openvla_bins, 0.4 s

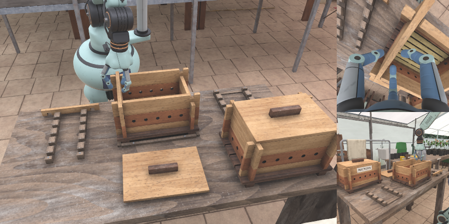R -183 -100 1027, -11 77 62, 98 -3 21, 43, tips 0 -31 147, 25 15 147, -25 15 147. Base. Camera 775, -1 -77 -64

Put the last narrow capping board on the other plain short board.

107 107 118 126 157 149 108 128 128 128 129 129 128 128 128 128 128 128 128
